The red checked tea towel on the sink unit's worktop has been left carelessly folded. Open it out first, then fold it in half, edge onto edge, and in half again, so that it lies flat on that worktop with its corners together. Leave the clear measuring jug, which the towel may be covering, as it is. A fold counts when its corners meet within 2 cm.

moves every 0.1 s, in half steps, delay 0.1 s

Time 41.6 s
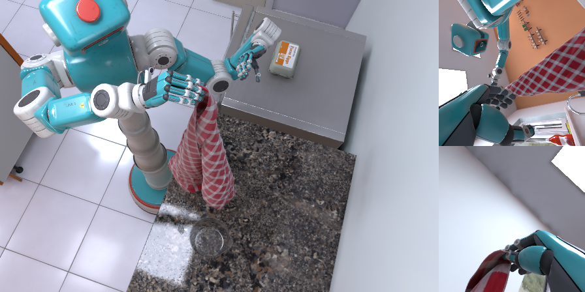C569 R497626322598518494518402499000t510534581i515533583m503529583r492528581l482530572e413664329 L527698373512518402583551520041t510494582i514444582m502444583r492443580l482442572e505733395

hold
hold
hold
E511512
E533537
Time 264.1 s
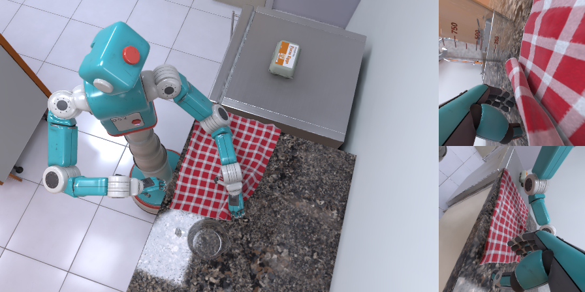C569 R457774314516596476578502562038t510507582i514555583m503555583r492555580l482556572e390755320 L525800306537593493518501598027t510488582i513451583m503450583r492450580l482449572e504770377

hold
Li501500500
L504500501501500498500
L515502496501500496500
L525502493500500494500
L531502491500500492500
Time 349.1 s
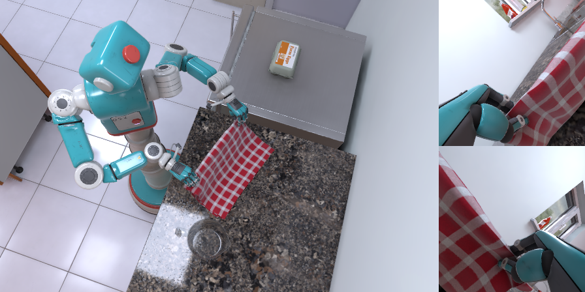C569 R489777324558572463561431460000t510522582i515532583m502532583r491531581l482530572e408758323 L526776374526586455437550560000t511483582i514473580m503475581r492472581l483470572e465764434

R473532520501498504500 L470532519500494494500
R469536521 L467538522500492494500e452482505
R469540521501500502500 L467540522503492495500e462470513
R470538519 L471538521506494498500e472472512
R476534517501500502500 L474534518506494500500e481480505
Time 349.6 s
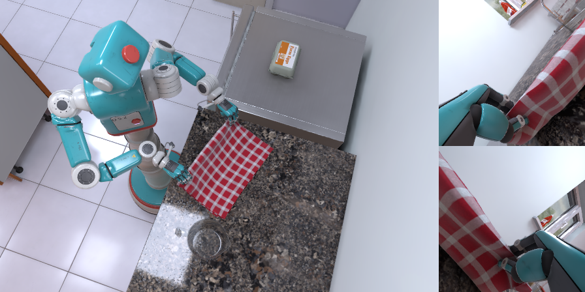C569 R482786329557574463562433460000t510522582i515532583m502532583r491531581l482530572e403764326 L519786379532585459436552557000t511483582i514473580m503475581r492472581l483470572e454760436

R479532514 L477532515507494502500e484488501
R479530512501500502500 L479530512509496504500e485496498
R480528512 L480528512512496505500e484502494
R482526511 L482524511510496506500e485504492
R488518508 L488516508507496504500e490504493
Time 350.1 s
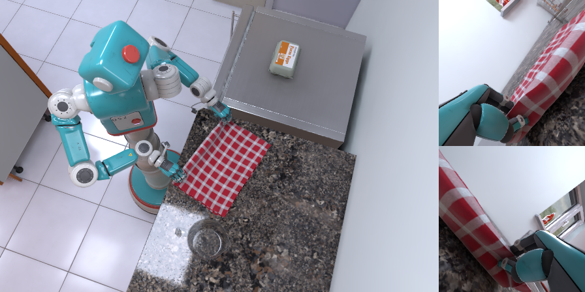C569 R477794332556575464563434460000t510522582i515532583m502532583r491531581l482530572e400768328 L514794382531589467432545558000t511483582i514473580m503475581r492472581l483470572e450758435

L493508504
hold
hold
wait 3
R500500500 L501498502
hold
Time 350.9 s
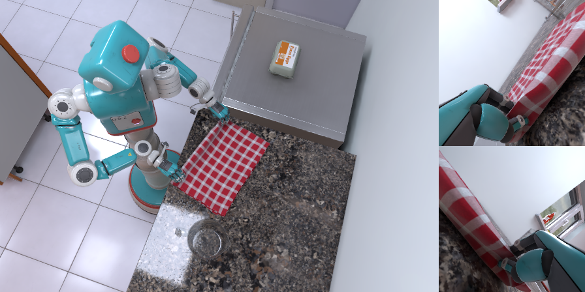C569 R477795332556575464563434460000t510522582i515532583m502532583r491531581l482530572e399768329 L513795383530590469431543558000t511483582i514473580m503475581r492472581l483470572e450758435

hold
hold
R503486497 L504488499495500495500
R510474493499500498500 L511474495490502493500e520488513
R518462489 L520462490487504491500e535482519
R523452485499502496500 L525454485485506492500e538488516
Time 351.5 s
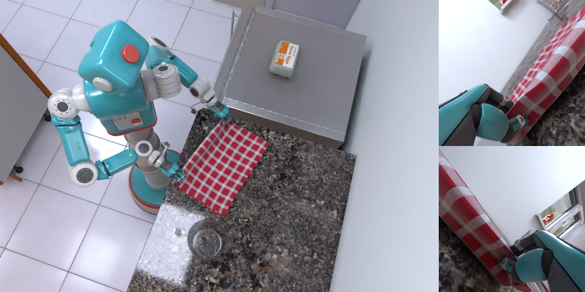C569 R479792331556574464563433460000t510522582i515532583m502532583r491531581l482530572e401767327 L515792382533588465433548557000t511483582i514473580m503475581r492472581l483470572e453756437

R528448482 L528450482488508493500e541496511
R530448481499500496500 L530450481491510496500e546498510
R529450479499500496500 L531450479494510500500e553494510
R526454482497502497500 L529452479496510501500e556490507
R509466493497504497500 L519464486498510501500e543488506
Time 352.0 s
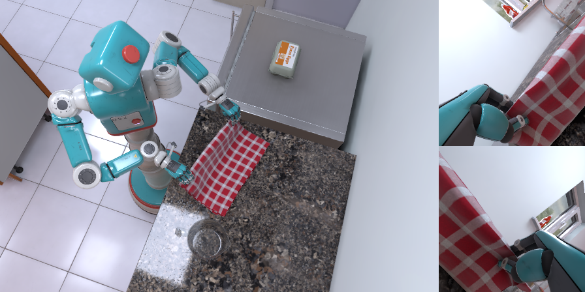C569 R487779326558573463560431460000t510522582i515532583m502532583r491531581l482530572e407760324 L524779376533583455439555557000t511483582i514473580m503475581r492472581l483470572e466754440

R491478505499508498500 L507480496501510502500e526488505
R477494515500508500500 L493496504502508501500e504496501
R473508520501508502500 L484508511504504501500e487502499
R469524521 L478522517504498499500e470506498
R467534522501502502500 L473534520504494499500e459508495
